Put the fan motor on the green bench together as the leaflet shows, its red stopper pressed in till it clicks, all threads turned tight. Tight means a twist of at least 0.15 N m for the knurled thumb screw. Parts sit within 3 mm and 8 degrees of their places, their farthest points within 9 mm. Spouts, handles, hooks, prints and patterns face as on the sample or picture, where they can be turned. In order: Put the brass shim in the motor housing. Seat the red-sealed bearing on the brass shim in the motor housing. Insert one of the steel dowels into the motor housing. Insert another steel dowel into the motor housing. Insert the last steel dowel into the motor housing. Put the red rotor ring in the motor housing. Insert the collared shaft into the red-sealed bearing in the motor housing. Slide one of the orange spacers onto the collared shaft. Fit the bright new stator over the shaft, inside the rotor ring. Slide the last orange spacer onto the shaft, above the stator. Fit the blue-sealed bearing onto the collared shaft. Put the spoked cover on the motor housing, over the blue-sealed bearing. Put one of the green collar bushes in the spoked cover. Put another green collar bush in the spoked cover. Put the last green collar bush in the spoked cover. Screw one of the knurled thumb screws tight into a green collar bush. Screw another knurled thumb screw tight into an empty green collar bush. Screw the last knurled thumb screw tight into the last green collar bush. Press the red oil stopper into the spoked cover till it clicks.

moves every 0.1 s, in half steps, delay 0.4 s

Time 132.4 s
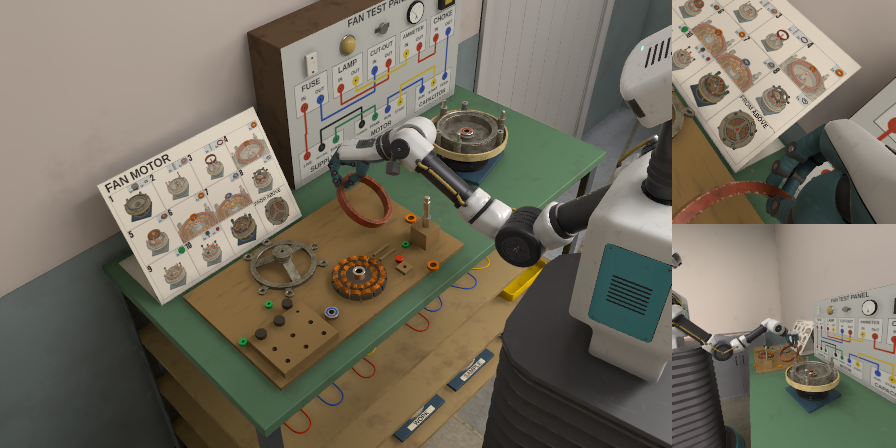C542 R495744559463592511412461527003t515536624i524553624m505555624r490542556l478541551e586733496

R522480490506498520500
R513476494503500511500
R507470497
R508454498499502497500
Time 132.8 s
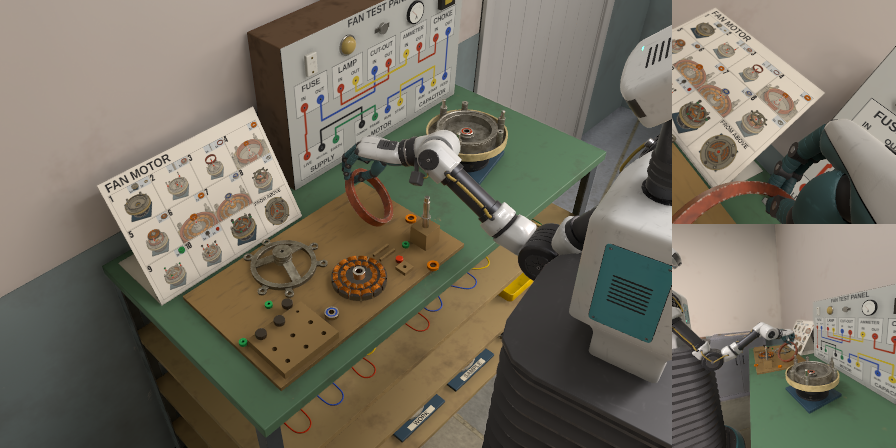C542 R501739557443580518423440523004t515536624i522554624m509555624r490543556l478541551e597742492

R521444501499506497500
R550442507499516494500i497483492m496482490
R576448514495524492500
R594454518495530492500
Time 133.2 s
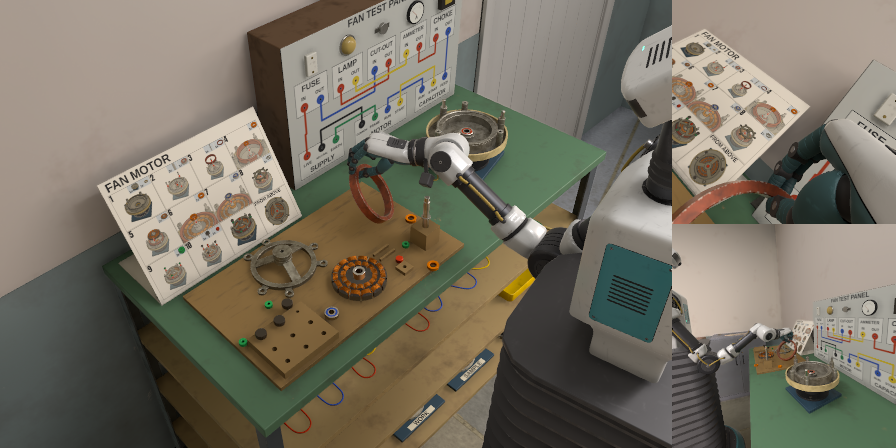C542 R503735557437576519428434522004t515536624i522554624m509555624r490543556l478541551e602744491

R599456519495532492500
R599458519498532492500t508542476i492487493m497481489
R597458517498532492500
R599458523499534494500
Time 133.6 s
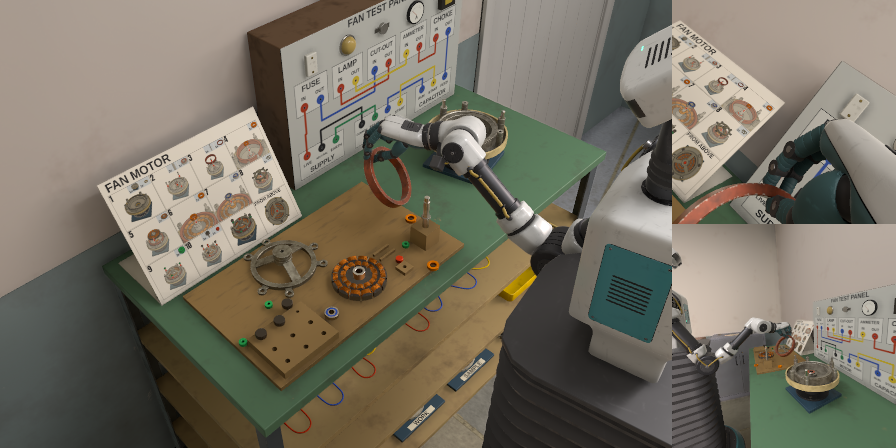C542 R514724560442578525429437532003t515536624i528551624m508555624r490543556l478541551e604744492

R595458528499534494500
R589458543500534496500t508542475i495483492m499483490
R580458556502534497500
R570460569501532498500
